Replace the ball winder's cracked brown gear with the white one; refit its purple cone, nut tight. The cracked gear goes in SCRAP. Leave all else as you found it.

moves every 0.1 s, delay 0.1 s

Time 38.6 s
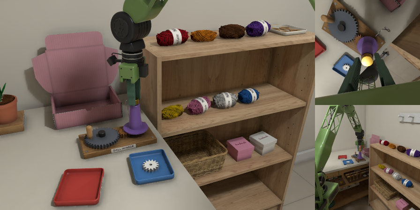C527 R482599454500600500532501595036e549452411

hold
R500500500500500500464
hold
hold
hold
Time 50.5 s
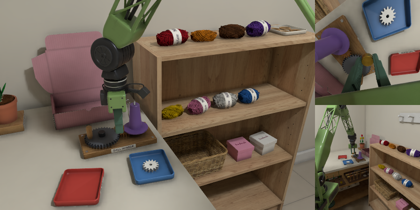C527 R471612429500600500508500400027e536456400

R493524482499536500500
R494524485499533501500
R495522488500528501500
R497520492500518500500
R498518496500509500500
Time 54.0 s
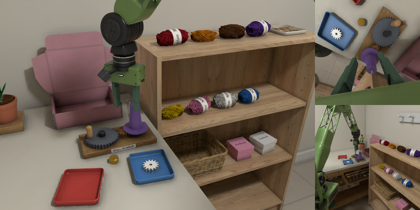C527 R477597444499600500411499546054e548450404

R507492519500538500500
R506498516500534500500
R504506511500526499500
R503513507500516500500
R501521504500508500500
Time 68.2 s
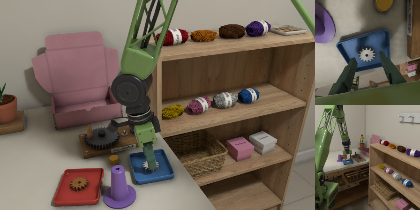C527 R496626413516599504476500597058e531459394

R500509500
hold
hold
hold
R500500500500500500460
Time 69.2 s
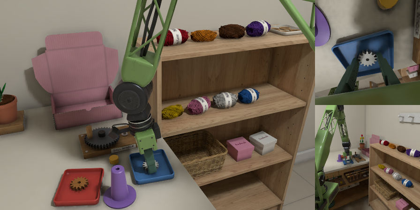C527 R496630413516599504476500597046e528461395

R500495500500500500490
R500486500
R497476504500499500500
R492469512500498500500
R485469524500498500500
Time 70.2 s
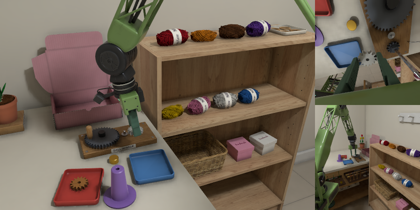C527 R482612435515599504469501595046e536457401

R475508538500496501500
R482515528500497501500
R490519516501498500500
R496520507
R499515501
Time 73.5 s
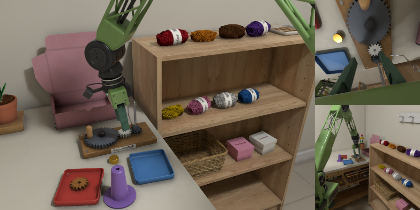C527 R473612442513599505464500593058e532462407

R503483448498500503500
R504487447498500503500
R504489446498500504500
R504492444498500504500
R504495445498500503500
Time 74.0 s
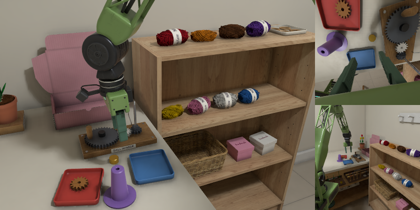C527 R475604413506600503463499593058e539451389

R504499446498500503500
R504503449498500503500
R503508459498500503500
R501513473
R501512486499500501500
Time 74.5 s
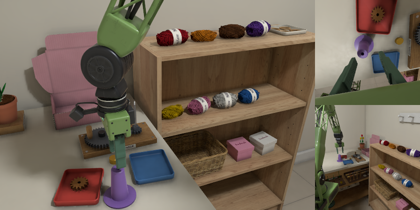C527 R477605388500600501464499593058e542447375

R500506494
R501501499
hold
hold
hold
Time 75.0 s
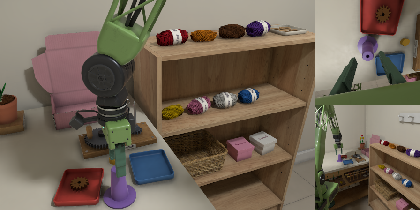C527 R477608385500600500464500593058e540448373

R499506501
R499513501
R499519500
R500519500
R500516500
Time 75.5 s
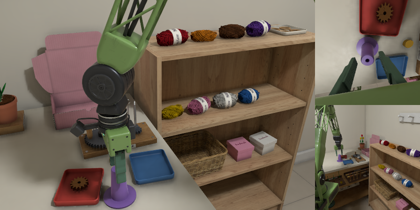C527 R476613385500600500464500593058e536451374

R500512500
R500506500
R500502500
hold
hold
R500500500500500500460
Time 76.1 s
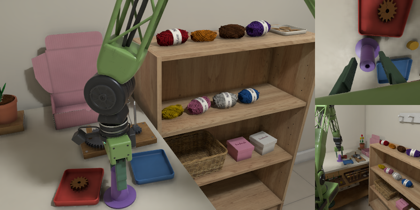C527 R476618385500600500464500593058e532454375

R500500500500500500460
R500500500500500500460
R500500500500500500460
R500500500500500500464
hold
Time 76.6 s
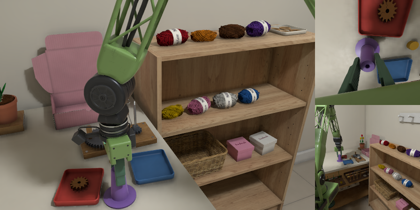C527 R476618385500600500464500593035e532454375

R500495500
R500487500
R500478504
R501471510
R502468520
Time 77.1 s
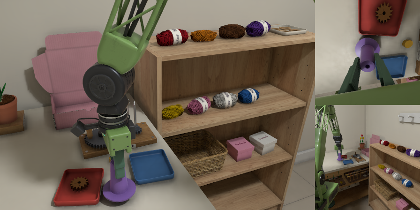C527 R476611387500600500464500593035e536451374

R502467530
R502470538
R503472541
R503475543
R502476544
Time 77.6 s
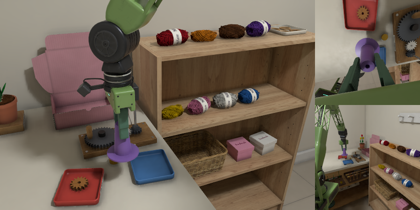C527 R478595405500600500464500593035e549444381

R502478545500500500500
R503480546
R503481547
R503482547
R503485547
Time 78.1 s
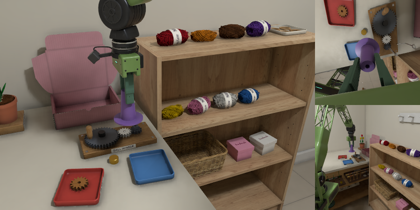C527 R480583430500600499464500593035e556442392

R503488548
R502492544
R502497536
R501503525
R501509513
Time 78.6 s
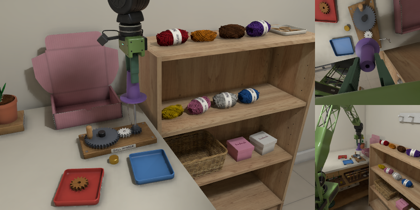C527 R481579452500600499464500593035e558444403

R500510504
hold
R500501500
hold
hold
R500503500
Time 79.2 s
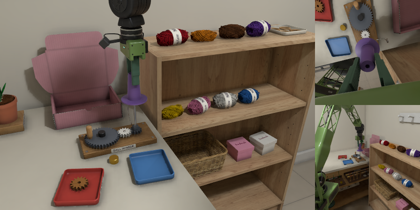C527 R482582454500600500464500593035e557446405

R500507500
R500511500
R500515500
R500522500
R500528500
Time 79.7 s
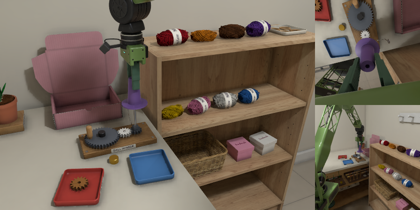C527 R482587454500600500464500593035e555447407

R500530500
R500528500
R500523500
R500518500
R500512500
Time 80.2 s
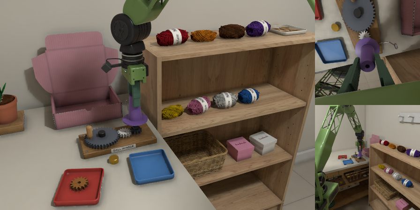C527 R482601454500600500464500593035e548453411

R500508500
R500504500
R500501500
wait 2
R500501500
R500503500
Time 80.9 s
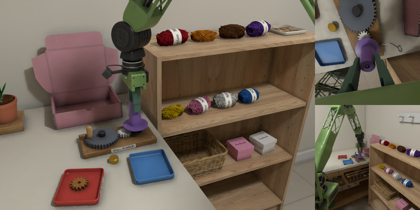C527 R482605454500600500464500593035e546455413

R500505500
R500505500
R500504500
R500504500
R500504500
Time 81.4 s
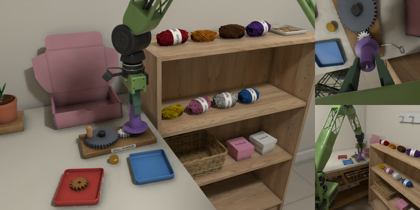C527 R482608454500600500464500593035e544456413

hold
hold
R500500500
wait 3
R500500500500500500515
hold
hold
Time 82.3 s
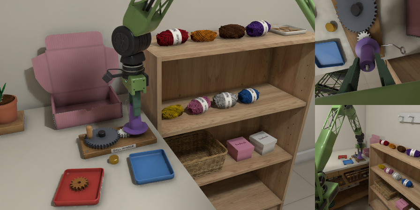C527 R482608454500600500464500593041e544456414

hold
R500497500
R500490500
R500481500
R500471500
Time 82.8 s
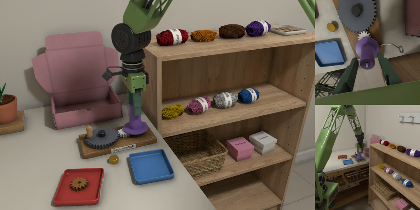C527 R482605454500600500464500593050e545456413

R500468499500498499494
R499473497500493500500
R497483494500486500500
R496490491500477500500
R494495487500470500500
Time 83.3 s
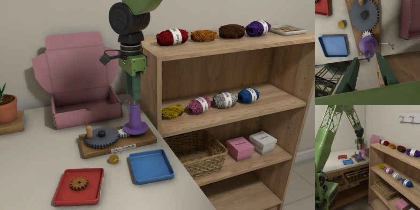C527 R481592452500600500450500586044e551449408

R493502483500465500500
R492508480500463500500
R491514477500462500500
R491517476500462500500
R490520476500462500500
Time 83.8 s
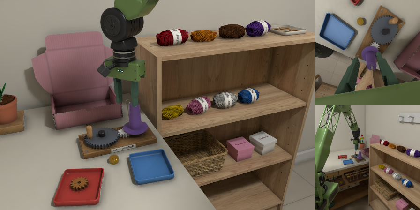C527 R477596442500600500407500536044e548450403

R491521478500462500500
R491522478499462500500
R492523479499462500500
R492524480500461500500
R492525481500461500500
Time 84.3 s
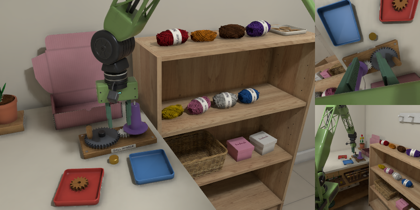C527 R472608430500600500406500465044e539454400

R493525482500462500500
R494524484500465500500
R495524487500470500500
R496521490500477500500
R498518494500485501500
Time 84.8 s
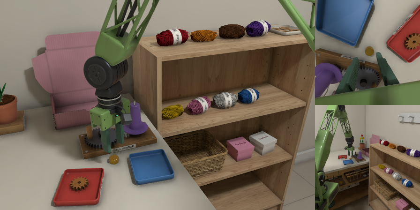C527 R468621422501600500446500416044e529461398

R499513497500493500500
R499506500500498500500
R500502500
hold
R500500500
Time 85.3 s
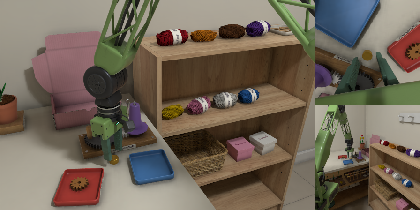C527 R468626421500600500455500411044e525465398

R500502500
R500509500
R500514500
R500515501
R500511500
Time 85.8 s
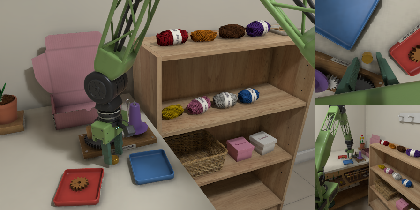C527 R468630421500600500454500411044e523467399

R500506500
R500502500
hold
hold
R500500500500500500460
R500500500500500500460
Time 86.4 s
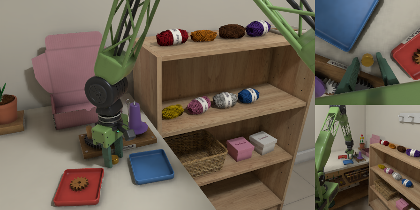C527 R468632421500600500454500411044e521469400

R500500500500500500460
R500500500500500500465
hold
hold
R500497500
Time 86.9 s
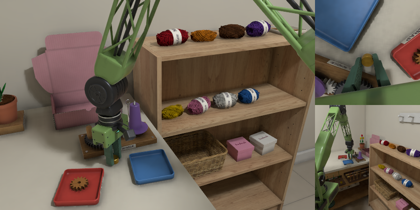C527 R468632421500600500454500411027e521469400

R500489500
R501482501499497500500
R502480503499493500500
R502481506500487500500
R503481509500479500500
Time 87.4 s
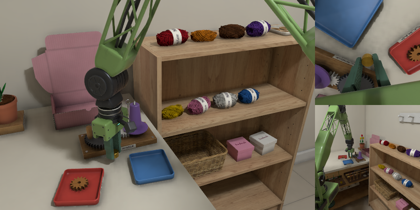C527 R468626421500600499459499409027e525465399

R504480512500472500500
R505479514500466500500
R506480514500463500500
R506481515500462500500
R506481515500461500500
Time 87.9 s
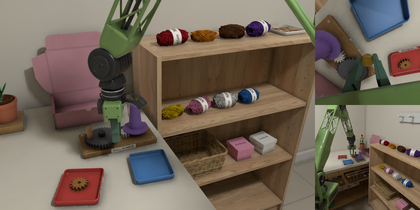C527 R470615428500600499512499401027e533459400

R506481516500461500500
R507481516500461500500
R507482516500461500500
R507483517501462500500
R507483518500462500500
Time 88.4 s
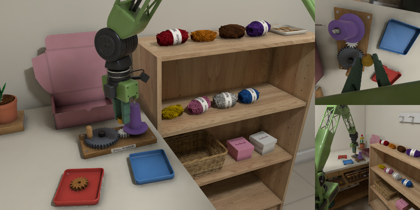C527 R474605436500600499576499434027e541454402

R507483517500461500500
R506485517500462501500
R507486517500463500500
R507487517500463500500
R506489516500462500500
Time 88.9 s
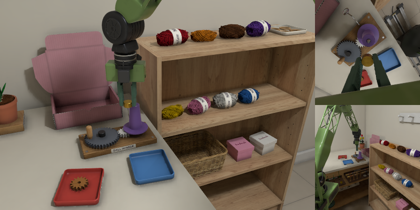C527 R478596445500600499600500500027e548451405

R506492514500463500500
R505494512500464500500
R504497510500470500500
R503501509500478500500
R502506505500485500500
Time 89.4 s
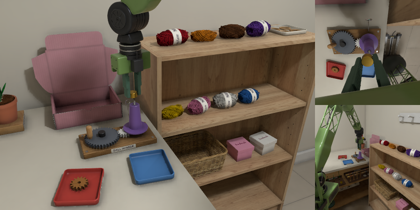C527 R481592453500600499579500561027e551450408

R501510502
R500509501501498501500
R499505501
R500501499500500500500
hold
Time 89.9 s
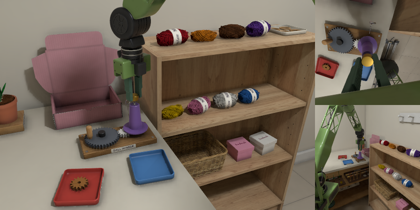C527 R482596454500600500570500572027e550451410

hold
R500501500
R500503500
R500504500
R500504500
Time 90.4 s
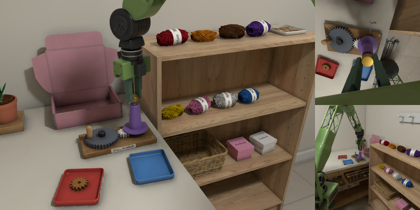C527 R481597454500600500570500572027e550451410

R500504500
R500504500500499500500
R500503500
hold
hold
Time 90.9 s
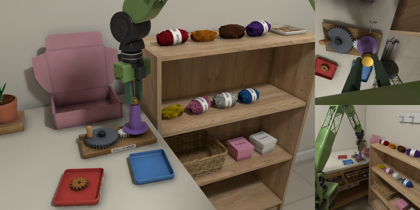C527 R482599454500600500569500572027e549452411

R500501500500517500500
R500501500500534500500
R500501500500540500500
R500501500500541500500
R500501500500541500500
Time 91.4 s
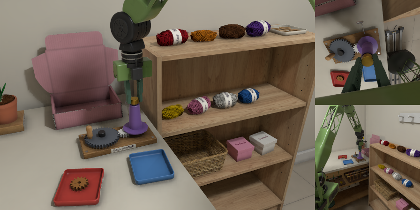C527 R482599454500600500594500533027e549452411

R500501500500540500500
R500501500500540500500
R500501500500541500500
R500501500500541500500
R500501500500540500500
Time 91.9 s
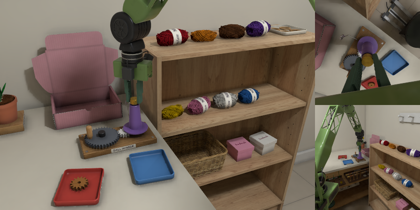C527 R482599454500600500591500459027e549452411

R500501500500540500500
R500501500500541500500
R500501500500541500500
R500501500500540500500
R500501500500540500500
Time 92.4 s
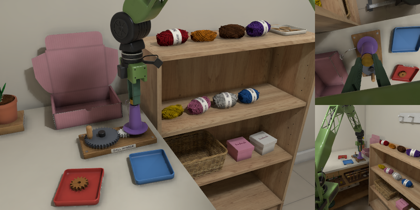C527 R482599454500600500538500407027e549452411

R500501500500540500500
R500501500500540500500
R500501500499541500500
R500501500499541500500
R500501500500540500500
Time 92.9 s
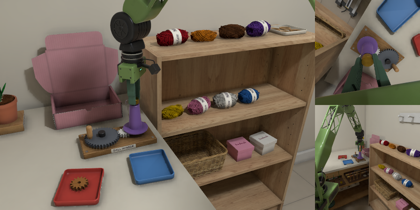C527 R482599454500600500464500407027e549452411

R500501500500540500500
R500501500500540500500
R500501500500540500500
R500501500500540500500
R500501500500540500500
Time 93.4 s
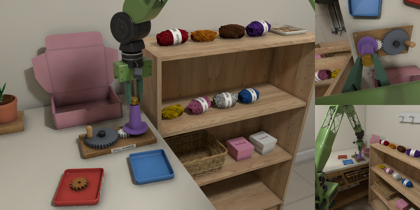C527 R482599454500600500410500457027e549452411

R500501500500540500500
R500501500500540500500
R500501500500540500500
R500501500500540500500
R500501500500541500500
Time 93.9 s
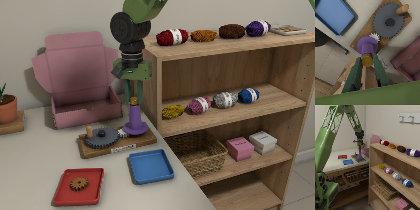C527 R482599454500600500405500530027e549452411

R500501500500541500500
R500501500500540500500
R500501500500540500500
R500501500500540500500
R500501500500540500500
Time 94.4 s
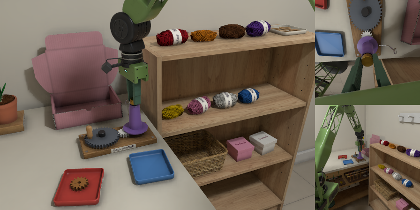C527 R482599454500600500452500588027e548452411

R500501500500540500500
R500501500500540500500
R500501500500540500500
R500501500500537500500
R500501500500524500500
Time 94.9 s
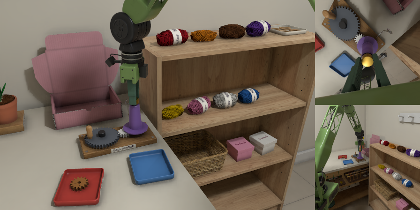C527 R482599454500600500525500597027e548452411

hold
hold
hold
R500501500500499500510
R500501500500499500509
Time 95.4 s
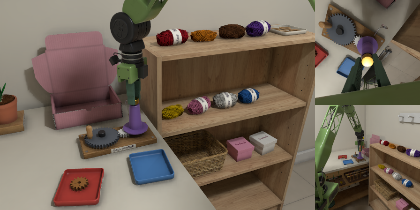C527 R482599454500600500538500592027e548452411

hold
hold
R500500500500491500500
R500500500500475500500
R500500500500464500500
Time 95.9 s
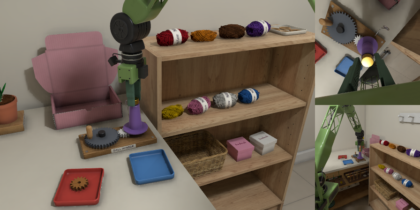C527 R482600454500600500528500596036e548452411

R500500500500460500500
R500500500499460500500
R500500500499460500500
R500500500500460500500
R500500500500460500500
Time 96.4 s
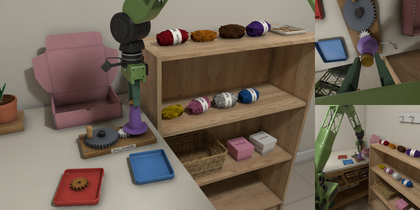C527 R482600454500600499456501590036e548452411

R500500500500460500500
R500500500500460500500
R500499500500460501500
R500500500500460501500
R500500500500459500500
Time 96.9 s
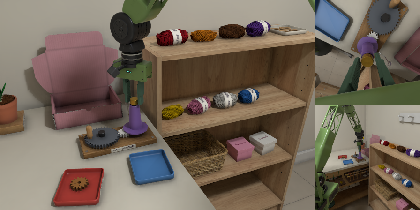C527 R482599454500600500406500535036e548452411

R500500500500459499500
R500500500500460500500
R500500500500460500500
R500500500500460500500
R500500500500460500500
